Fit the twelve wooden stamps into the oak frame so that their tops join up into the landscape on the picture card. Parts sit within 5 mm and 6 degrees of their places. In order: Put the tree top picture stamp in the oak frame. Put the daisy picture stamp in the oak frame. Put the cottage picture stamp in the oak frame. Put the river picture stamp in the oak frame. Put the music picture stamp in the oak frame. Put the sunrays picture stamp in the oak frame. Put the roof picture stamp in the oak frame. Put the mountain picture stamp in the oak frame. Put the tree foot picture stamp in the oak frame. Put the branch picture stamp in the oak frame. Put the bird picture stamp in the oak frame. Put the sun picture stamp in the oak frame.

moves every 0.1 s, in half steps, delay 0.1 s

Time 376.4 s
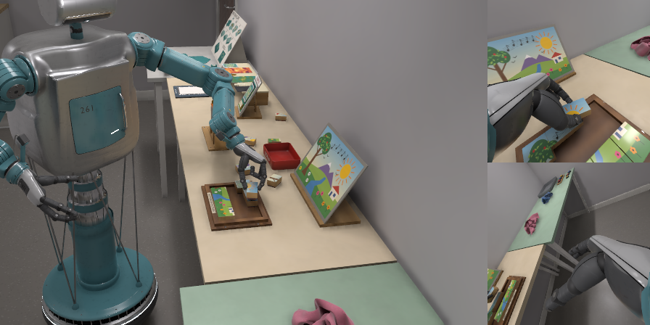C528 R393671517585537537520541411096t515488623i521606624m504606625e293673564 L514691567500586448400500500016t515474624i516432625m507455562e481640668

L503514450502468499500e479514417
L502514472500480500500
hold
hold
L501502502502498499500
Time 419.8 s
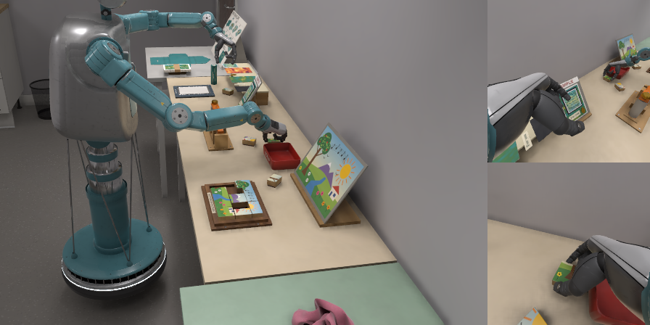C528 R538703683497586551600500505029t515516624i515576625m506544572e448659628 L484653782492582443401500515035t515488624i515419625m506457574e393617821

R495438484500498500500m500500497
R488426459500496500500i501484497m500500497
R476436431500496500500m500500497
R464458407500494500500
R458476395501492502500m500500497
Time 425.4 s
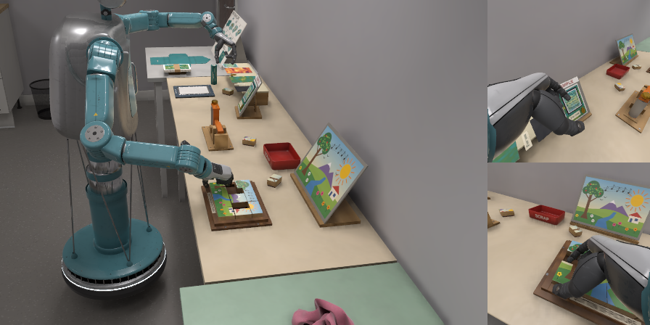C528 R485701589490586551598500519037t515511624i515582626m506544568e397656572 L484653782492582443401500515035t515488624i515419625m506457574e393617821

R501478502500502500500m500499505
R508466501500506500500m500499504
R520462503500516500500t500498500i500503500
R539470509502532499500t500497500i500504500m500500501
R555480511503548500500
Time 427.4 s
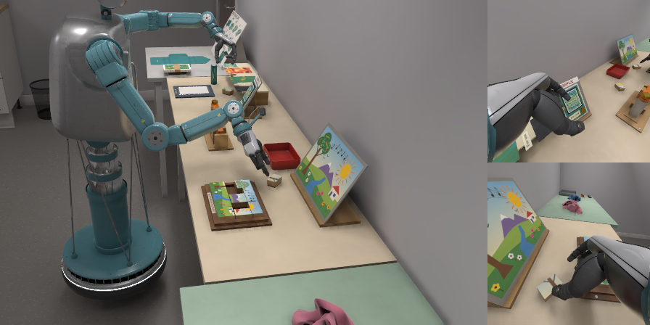C528 R527692604556582493487501401041t515509624i515585626m506543574e432673618 L484653782492582443401500515035t515488624i515419625m506457574e393617821

R504510536497552500500
R503512528497538500500
R503512518500526500500
R503508508500514500500
hold
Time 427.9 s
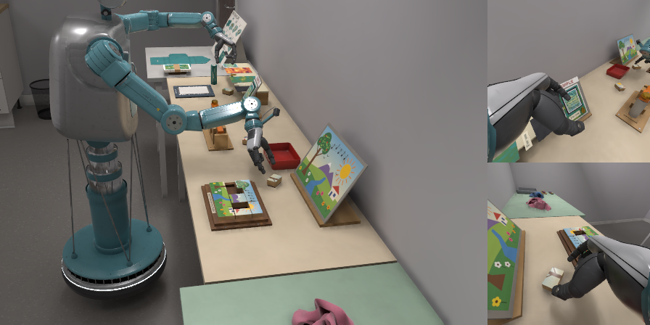C528 R528694610550582472451500413041t515509624i515585626m506543574e445664635 L484653782492582443401500515035t515488624i515419625m506457574e393617821

hold
hold
R506510495
R514518492
R517524490
R517526490t500502500i500498500
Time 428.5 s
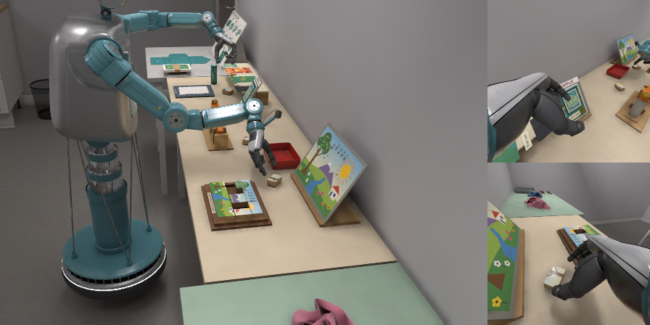C528 R529696610550582471450500413041t515509624i515585626m506543574e446662636 L484653782492582443401500515035t515488624i515419625m506457574e393617821

R516524491t500505500i500496500
R511520495503500500500t500503500i500498500
R508516497t500505500i500495500
R506514498i500495500
R502508499t500504500
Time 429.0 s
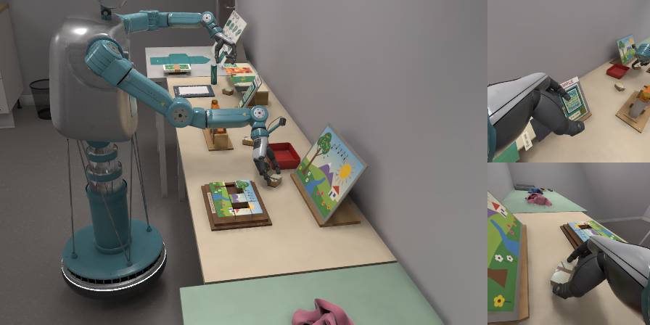C528 R533702608550582472450500413036t515512624i515582626m506543574e450657636 L484653782492582443401500515035t515488624i515419625m506457574e393617821

R500504500t500503500i500495500
R500502500t500504500i500499500
Rt500503500i500496500
Rt501509499i501491499m500500497
Rt501514498i502484497
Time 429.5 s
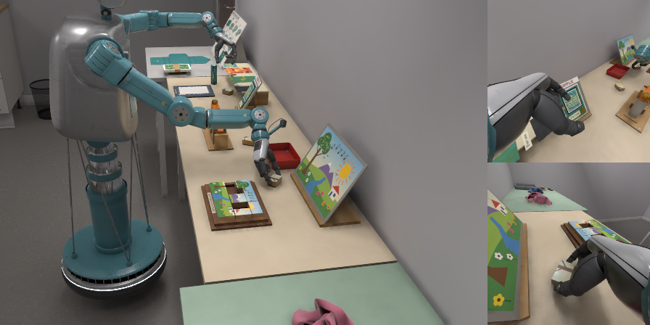C528 R533703607550582472450501413030t515516624i515578626m506543574e451656636 L484653782492582443401500515035t515488624i515419625m506457574e393617821

R500496500t501515498m500500497
R500472500t501517497i501483497m500500497
R496450498500498500500m500500497
R480446490500490500500i501484497m500500497
R463454480500480500500m500500497e449558453
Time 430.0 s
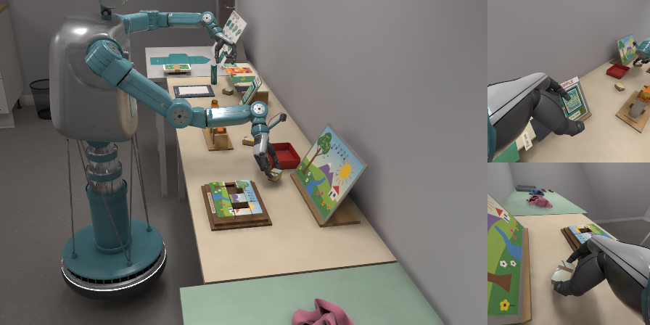C528 R533696607550582473452501412028t515517624i515576625m506543569e450658635 L484653782492582443401500515035t515488624i515419625m506457574e393617821

R445468469500472500500
R428482463500462500500m500500497
R417492457500456500500
R407496451500450500500m500500497e375550403
R406500450500450500500e370530400
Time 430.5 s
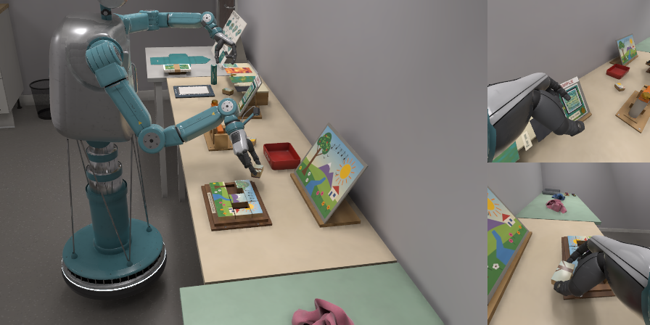C528 R515690599556582491483501402028t515517624i515576625m506544565e428675618 L484653782492582443401500515035t515488624i515419625m506457574e393617821

R415504455500454500500e375510410
R430506465500462500500m500501499
R450512475500472500500
R471516484500482500500
R487510492
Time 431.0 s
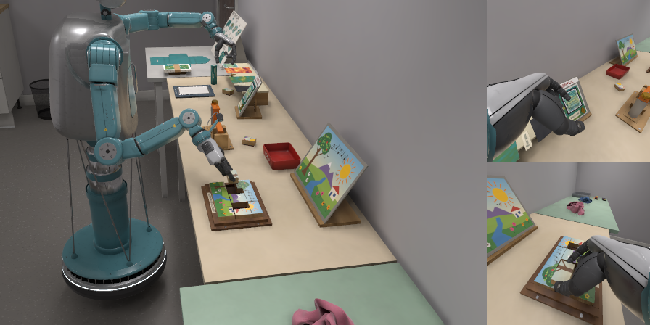C528 R496692590556582511518501402029t515517624i515576625m506544563e398678598 L484653782492582443401500515035t515488624i515419625m506457574e393617821

hold
R500500500
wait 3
R502504499
R503508498499500498500
R502510499
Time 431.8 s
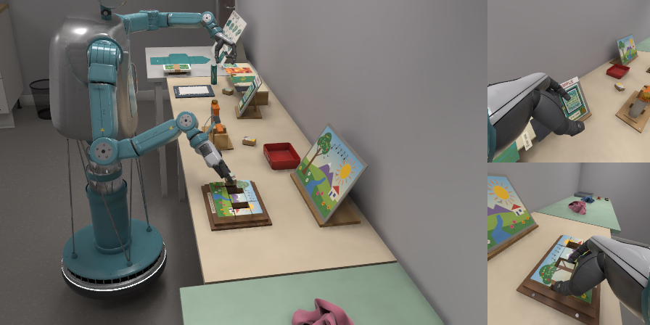C528 R495693589556582512520501402029t515517624i515576625m506544563e395678596 L484653782492582443401500515035t515488624i515419625m506457574e393617821

R500512500
R500510500
R500510500
R500510500
R500510500
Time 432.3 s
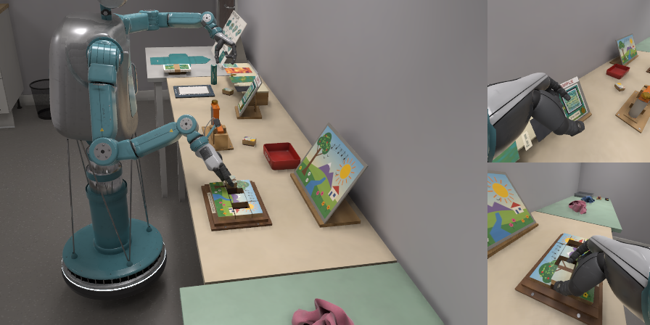C528 R495696589556582512520500402029t515517624i515576625m506544563e394678597 L484653782492582443401500515035t515488624i515419625m506457574e393617821

R500508500
R500508500
R500510500
R500510500
R498510501
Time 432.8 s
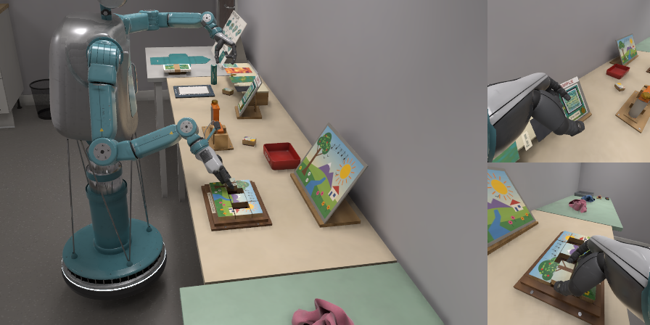C528 R495699589556582512520500402029t515517624i515576625m506544563e393679598 L484653782492582443401500515035t515488624i515419625m506457574e393617821

R500508503t500516497
R500508503
R500508503
R498508501
Re500496493
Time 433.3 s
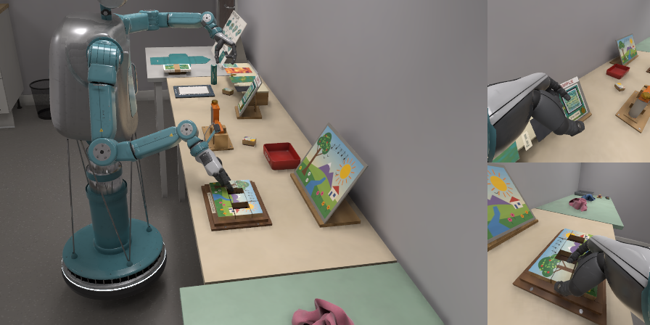C528 R495701590556582512520500402029t515517624i515576625m506544563e392679599 L484653782492582443401500515035t515488624i515419625m506457574e393617821

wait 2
Rt500514498i502485498 Lt500499500i500501500
Rt500506499i501493499
Rt500499500i499500500 Lt500494500i500506500m500500499
Ri500501500 Lt500497500i500503500m500499500
Rt500498500i500501500 Lt500496500i500504500
